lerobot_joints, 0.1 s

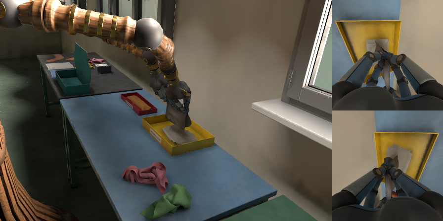R joints 30 85 -117 83 59 -50 -64, 859 -157 217, 45 0 -89, -64 70 -32, 2, tips 0 -8 183, 8 3 183, -1 14 180, -14 -2 177. L joints 22 73 -101 78 49 -64 -65, 858 39 216, 45 1 -89, 62 71 32, 3, tips 0 5 180, 11 -3 179, 0 -17 178, -14 0 178. Torso joints 547. Base. Camera 84 -1303 808, 46 79 -40, 88 -47 6
{"right_j1.pos": 30.1, "right_j2.pos": 85.1, "right_j3.pos": -117.4, "right_j4.pos": 83.5, "right_j5.pos": 58.7, "right_j6.pos": -49.8, "right_j7.pos": -63.6, "right_grip.pos": 1, "right_thumb_x.pos": 0.0, "right_thumb_y.pos": -7.7, "right_thumb_z.pos": 182.7, "right_index_x.pos": 7.8, "right_index_y.pos": 3.2, "right_index_z.pos": 182.6, "right_middle_x.pos": -0.8, "right_middle_y.pos": 14.0, "right_middle_z.pos": 180.0, "right_ring_x.pos": -13.6, "right_ring_y.pos": -2.4, "right_ring_z.pos": 176.7, "left_j1.pos": 22.0, "left_j2.pos": 72.8, "left_j3.pos": -101.4, "left_j4.pos": 78.3, "left_j5.pos": 48.7, "left_j6.pos": -64.2, "left_j7.pos": -65.5, "left_grip.pos": 2, "left_thumb_x.pos": 0.0, "left_thumb_y.pos": 5.2, "left_thumb_z.pos": 179.6, "left_index_x.pos": 11.3, "left_index_y.pos": -3.2, "left_index_z.pos": 179.2, "left_middle_x.pos": 0.2, "left_middle_y.pos": -17.3, "left_middle_z.pos": 178.4, "left_ring_x.pos": -13.5, "left_ring_y.pos": 0.2, "left_ring_z.pos": 177.9, "t1.pos": 546.7, "forward.pos": 0.0, "left.pos": 0.0, "turn_left.pos": 0.0}

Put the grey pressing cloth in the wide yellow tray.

{"right_j1.pos": 28.0, "right_j2.pos": 84.3, "right_j3.pos": -117.4, "right_j4.pos": 77.4, "right_j5.pos": 60.2, "right_j6.pos": -47.2, "right_j7.pos": -66.8, "right_grip.pos": 0, "right_thumb_x.pos": 0.0, "right_thumb_y.pos": 7.0, "right_thumb_z.pos": 175.2, "right_index_x.pos": -10.2, "right_index_y.pos": 0.2, "right_index_z.pos": 173.1, "right_middle_x.pos": 0.0, "right_middle_y.pos": -0.8, "right_middle_z.pos": 171.6, "right_ring_x.pos": -6.4, "right_ring_y.pos": -0.3, "right_ring_z.pos": 172.2, "left_j1.pos": 19.0, "left_j2.pos": 72.6, "left_j3.pos": -100.4, "left_j4.pos": 71.4, "left_j5.pos": 49.5, "left_j6.pos": -61.5, "left_j7.pos": -68.6, "left_grip.pos": 0, "left_thumb_x.pos": 0.0, "left_thumb_y.pos": -3.7, "left_thumb_z.pos": 174.3, "left_index_x.pos": -1.8, "left_index_y.pos": 0.1, "left_index_z.pos": 172.0, "left_middle_x.pos": -0.1, "left_middle_y.pos": -6.2, "left_middle_z.pos": 172.5, "left_ring_x.pos": -4.2, "left_ring_y.pos": -0.1, "left_ring_z.pos": 172.8, "t1.pos": 547.1, "forward.pos": 0.0, "left.pos": 0.0, "turn_left.pos": 0.0}
